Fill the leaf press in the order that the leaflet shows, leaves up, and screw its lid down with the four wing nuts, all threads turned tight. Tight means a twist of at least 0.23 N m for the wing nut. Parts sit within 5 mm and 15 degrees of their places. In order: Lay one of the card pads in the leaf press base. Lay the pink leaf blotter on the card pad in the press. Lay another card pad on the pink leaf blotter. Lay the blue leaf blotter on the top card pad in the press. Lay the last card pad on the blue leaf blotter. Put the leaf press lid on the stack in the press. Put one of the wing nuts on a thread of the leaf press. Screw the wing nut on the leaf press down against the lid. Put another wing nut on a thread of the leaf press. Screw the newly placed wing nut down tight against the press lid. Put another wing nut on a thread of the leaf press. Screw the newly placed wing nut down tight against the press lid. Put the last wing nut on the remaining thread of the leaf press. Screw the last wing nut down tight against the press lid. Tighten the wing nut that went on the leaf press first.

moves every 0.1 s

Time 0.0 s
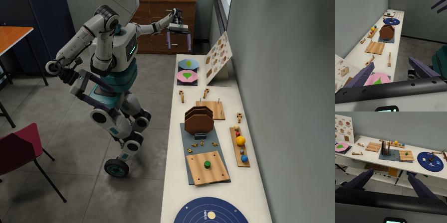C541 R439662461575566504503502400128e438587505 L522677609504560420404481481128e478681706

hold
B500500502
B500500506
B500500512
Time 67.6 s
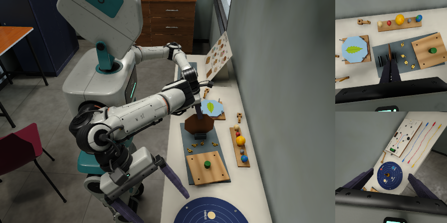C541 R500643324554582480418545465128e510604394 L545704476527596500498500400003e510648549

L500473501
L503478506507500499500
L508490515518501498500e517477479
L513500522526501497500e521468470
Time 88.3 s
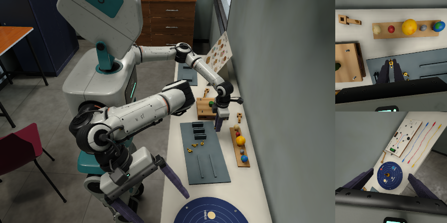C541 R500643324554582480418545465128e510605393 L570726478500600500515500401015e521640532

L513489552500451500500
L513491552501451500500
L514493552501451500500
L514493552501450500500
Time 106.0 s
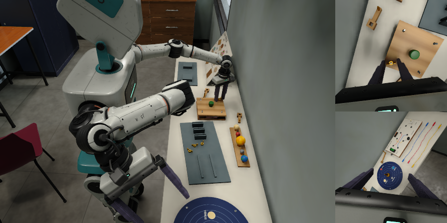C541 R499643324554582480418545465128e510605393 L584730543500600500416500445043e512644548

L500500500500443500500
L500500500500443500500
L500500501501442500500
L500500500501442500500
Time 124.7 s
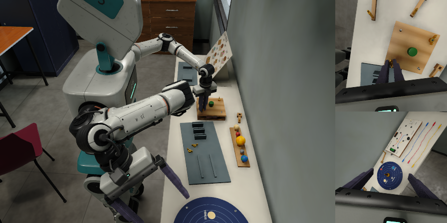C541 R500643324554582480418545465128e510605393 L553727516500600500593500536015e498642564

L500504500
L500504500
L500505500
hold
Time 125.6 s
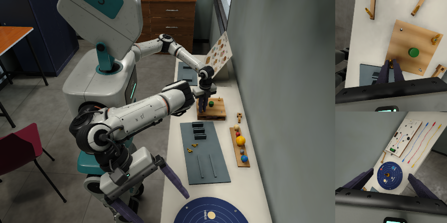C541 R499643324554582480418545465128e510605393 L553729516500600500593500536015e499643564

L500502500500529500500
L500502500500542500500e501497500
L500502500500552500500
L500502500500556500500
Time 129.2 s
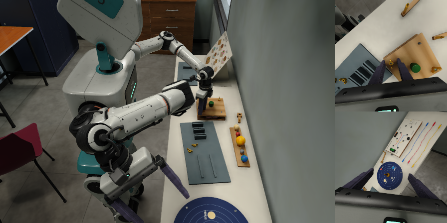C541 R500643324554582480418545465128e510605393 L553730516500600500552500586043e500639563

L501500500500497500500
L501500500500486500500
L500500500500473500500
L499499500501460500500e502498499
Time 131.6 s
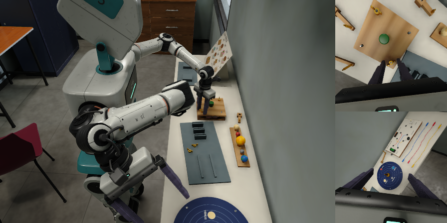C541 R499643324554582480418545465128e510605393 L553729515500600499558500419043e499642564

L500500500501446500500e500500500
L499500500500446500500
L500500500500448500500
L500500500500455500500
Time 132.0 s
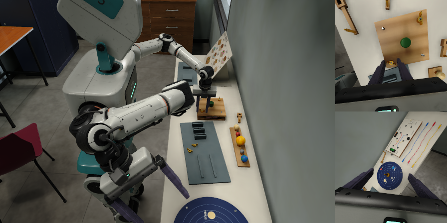C541 R499643324554582480418545465128e510605393 L553729515500600500600500495043e499643564

L500500500500465500500
L500500500500481500500
L500500500500494500500
hold
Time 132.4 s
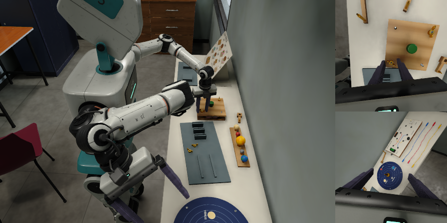C541 R499643324554582480418545465128e510605393 L553729515500600500598500519043e499643564

hold
L500500500500500500460
L500500500500500500460
L500500500500500500460
hold
L500500500500500500470
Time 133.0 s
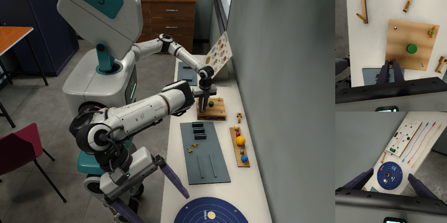C541 R499643324554582480418545465128e510605393 L553729516500600500598500520014e499643564

hold
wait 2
L500500500500508500500e501496500
L500501500500521500500
L500502500500534500500
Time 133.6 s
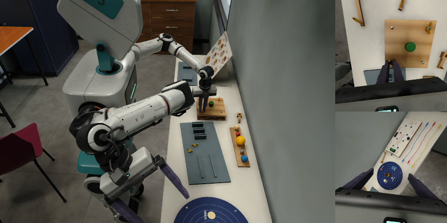C541 R499643324554582480418545465128e510605393 L553729516500600500600500505014e499642564

L500502500500546500500
L500502500500552500500
L500502500500554500500
L500502500500555500500e502496499
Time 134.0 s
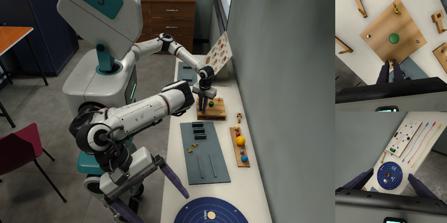C541 R499643324554582480418546465128e510605393 L553729515500600500577500436014e499642564

L500502500500555500500
L500502500500554500500
L500502500500554500500
L500502500500554500500
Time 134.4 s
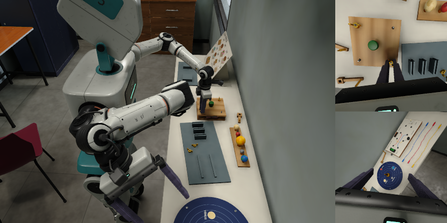C541 R499643324554582480418546465128e510605393 L553729515500600500504500400014e499641564

L500502500500554500500
L500502500500555500500
L500502500500555500500e503497498
L500502500500554500500
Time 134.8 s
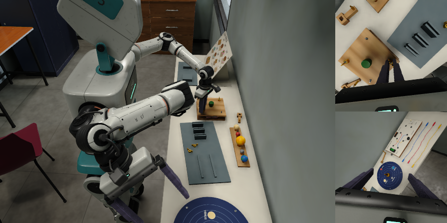C541 R499643324554582480418546465128e510605393 L553729515500600500437500422014e499640563

L500502500500554500500
L500502500500555500500
L500502500500555500500
L500502500500554500500
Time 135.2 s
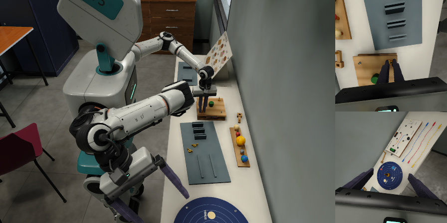C541 R499643324554582480418546465128e510605393 L553729515500600500400500504014e499640563

L500502500500554500500e501498499
L500502500500554500500
L500502500500555500500
L500502500500555500500
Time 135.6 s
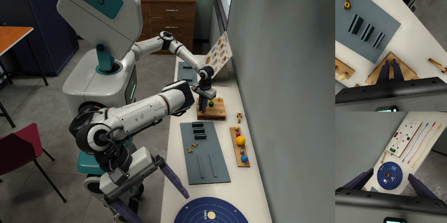C541 R499643324554582480418546465128e510605393 L553730515500600500435500576014e500640563

L500502500500554500500e502496499
L500502500500554500500
L500502500500554500500
L500502500500550500500
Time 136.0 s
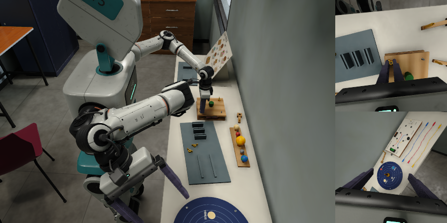C541 R499643324554582480418545465128e510606393 L553730515500600500512500599014e500639563

L500501500500541500500
L500501500500527500500
L500501500500512500500
hold
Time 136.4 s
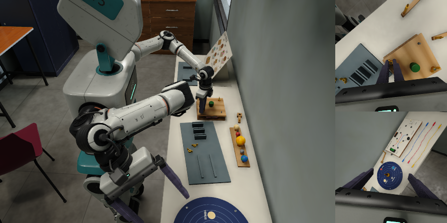C541 R499643324554582480418546465128e510605393 L553730515500600500552500585014e500639563

hold
L500501500500500500529
hold
hold
hold
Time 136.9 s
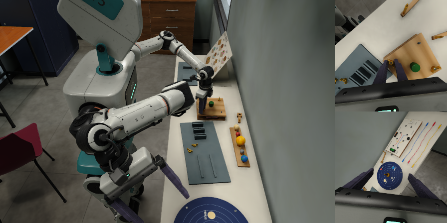C541 R499643324554582480418545465128e510605393 L553730516500600500552500585037e500639563

hold
hold
L500499500500497500500
L500499500500485500500
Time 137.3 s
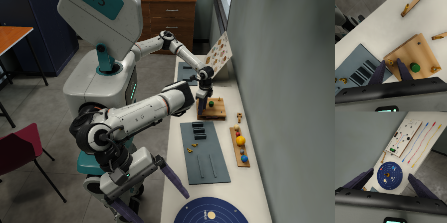C541 R499643324554582480418545465128e510605393 L553730516500600500551500586043e500639563

L500500500500471500500
L500500500500457500500
L500500500500447500500e500498500
L500500500500444500500
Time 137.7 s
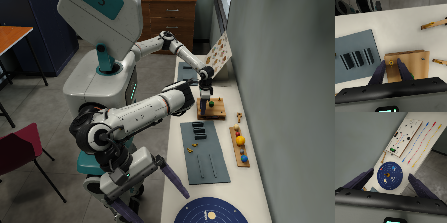C541 R500643324554582480418545465128e510605393 L553730516500600500492500600043e500639563

L500500500500443500500
L500500500500442500500
L500500500500442500500
L500500500500443500500
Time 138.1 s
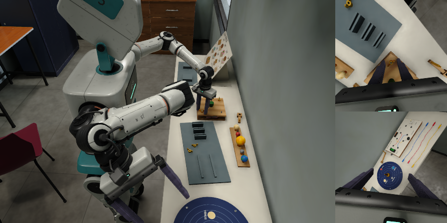C541 R499643324554582480418545465128e510605393 L553730515500600500418500558043e500640563

L500500500500443500500e500499500
L500500500500442500500
L500500500500442500500
L500501500500442500500
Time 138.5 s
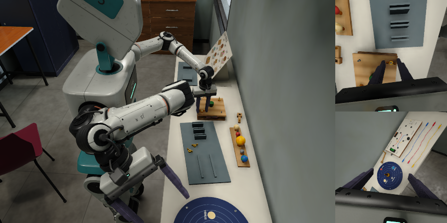C541 R499643324554582480418545465128e510605393 L553730515500600500401500485043e499640563

L500500500500443500500
L500500500501443500500e500500500
L500500500501442500500
L500500500500442500500
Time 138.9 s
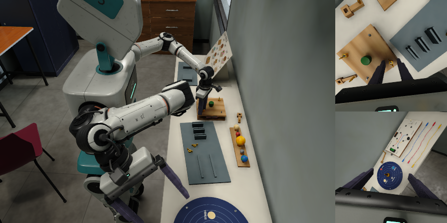C541 R499643324554582480418545465128e510605393 L553730515500600500448500415043e499641563

L500500500500443500500e499500501
L500500500500443499500
L500500499500442499500
L500500500500442500500
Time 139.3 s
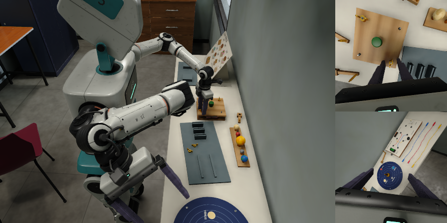C541 R499643324554582480418545465128e510605393 L553730515500600500543500410043e499642564

L500500501500443501500e501500499
L500500500500443500500
L500500500500442500500
L500500500500442500500
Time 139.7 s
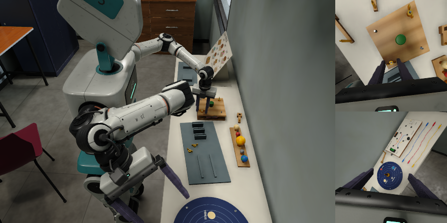C541 R499643324554582480418545465128e510605393 L553730515500600500597500475043e499642564

L500500500501444500500
L500500500500452500500e501500499
L500500500500463500500
L500500500500480500500
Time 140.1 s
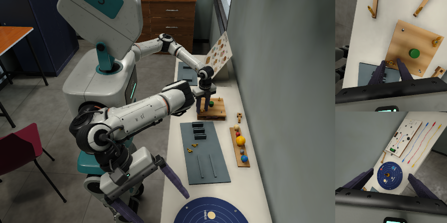C541 R499643324554582480418545465128e510605393 L553730516500600500589500546043e499643564

L500500500500494500500
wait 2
L500500500500500500460
L500500500500500500460
L500500500500500500460
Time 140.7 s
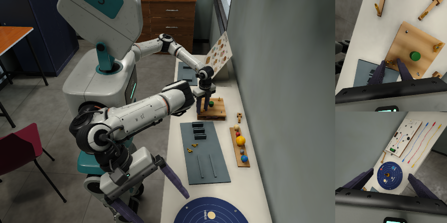C541 R499643324554582480418545465128e510605393 L553730516500600500586500550043e499643564

hold
L500500500500500500467
hold
hold
hold
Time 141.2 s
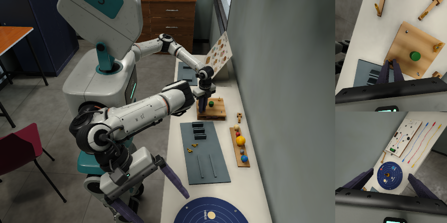C541 R499643324554582480418545465128e510605393 L553730516500600500586500550014e499643564

L500500500500508500500
L500501500500522500500
L500502500500536500500
L500502500500549500500
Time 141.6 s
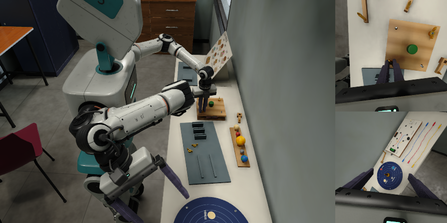C541 R499643324554582480418546465128e510605393 L553730516500600500598500522014e499643564

L500502500500556500500e502497499
L499502500500557501500
L499502500500557500500
L499502500500558500500
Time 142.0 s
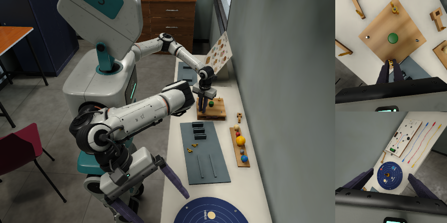C541 R499643324554582480418545465128e510605393 L553730516500600500580500440014e499642564

L499502500500558500500
L499502500500558500500e502496499
L499502500500558500500
L499502500500558500500
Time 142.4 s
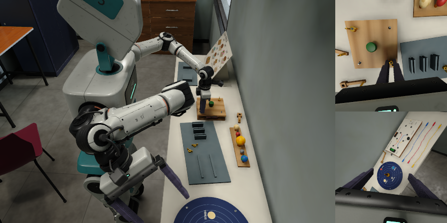C541 R499643324554582480418545465128e510605393 L553730515500600500505500400014e499641564

L499502500500558500500
L499502500500558500500
L499502500500557500500
L499502500500557500500e503497498
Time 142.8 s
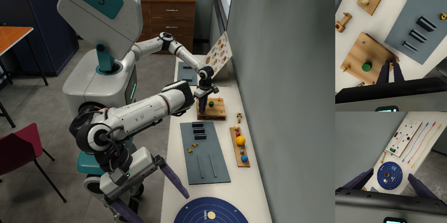C541 R499643324554582480418546465128e510605393 L553730515500600500427500432014e499641564

L499502500500558500500
L499502500500558500500
L499502500500558500500
L500502500500558500500
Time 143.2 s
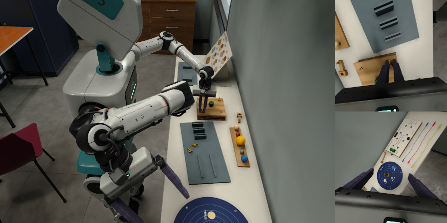C541 R499643324554582480418545465128e510605393 L553730515500600500403500524014e499640563

L500502500500558500500
L500502500500558500500e501498499
L500502500500558500500
L500502500500557500500
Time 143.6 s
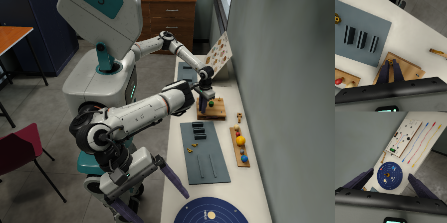C541 R499643324554582480418546465128e510605393 L553730515500600500447500585014e500639563

L500502500500557500500
L500502500500558500500e502496499
L500502500500553500500
L500501500500543500500
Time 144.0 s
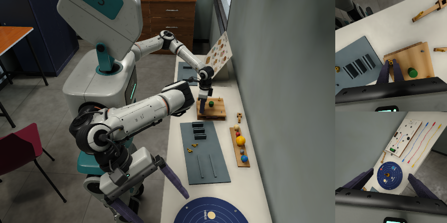C541 R499643324554582480418546465128e510605393 L553730516500600500536500593014e500638563

L500500500500529500500
L500500500500513500500
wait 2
L500500500500500500529
hold
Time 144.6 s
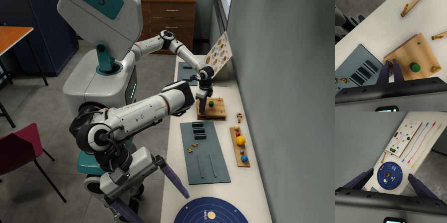C541 R499643324554582480418545465128e510605393 L553730516500600500552500585014e500638563

hold
hold
hold
hold
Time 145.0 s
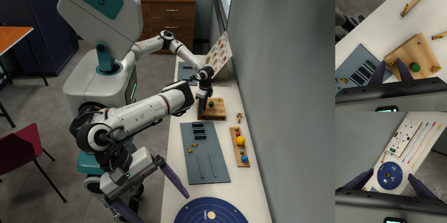C541 R499643324554582480418545465128e510605393 L553730516500600500552500585043e500638563

L500500500500497500500
L500500500500485500500
L500500500500471500500
L500500500500457500500
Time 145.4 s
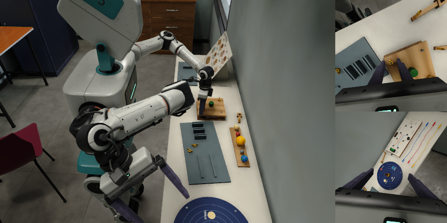C541 R499643324554582480418545465128e510605393 L553730516500600500531500595043e500639563

L500500500500448500500
L500500500500444500500e500500500
L500500500500442500500
L500500499500442500500
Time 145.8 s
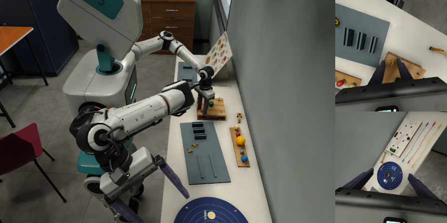C541 R499643324554582480418545465128e510605393 L553730515500600500442500581043e500639563

L499500500500442500500
L500500500500442500500e500499500
L500500500500443500500
L501500500500443500500
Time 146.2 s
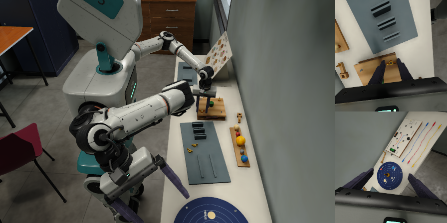C541 R499643324554582480418545465128e510605393 L553730515500600500400500507043e500640563

L500500500500442500500
L500500500501442500500
L500500500501443500500
L500500500500443500500e499499501
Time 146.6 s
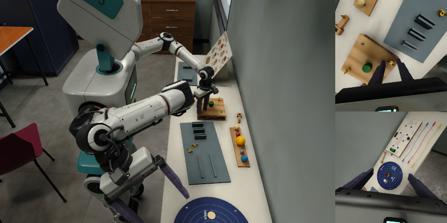C541 R499643324554582480418545465128e510605393 L553730515500600500431500428043e500641563

L500500500500442499500
L500500500500442499500
L499500500500443500500
L500500500500443500500
